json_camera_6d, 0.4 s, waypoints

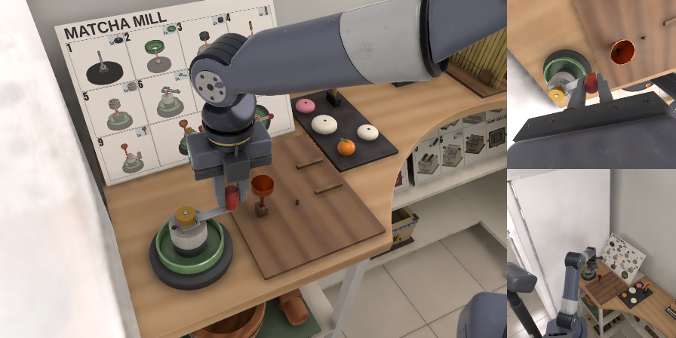R -35 41 637, -2 70 71, 95 -21 23, 23. Camera 596, 1 -70 -71
{"arm": {"position": [-0.035, 0.041, 0.637], "rotation": [-0.313, -0.681, 0.662, 0.949, -0.211, 0.232], "gripper": 0.023}}

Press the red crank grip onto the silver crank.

{"arm": {"position": [-0.036, 0.038, 0.634], "rotation": [-0.314, -0.678, 0.664, 0.949, -0.215, 0.229], "gripper": 0.000}}
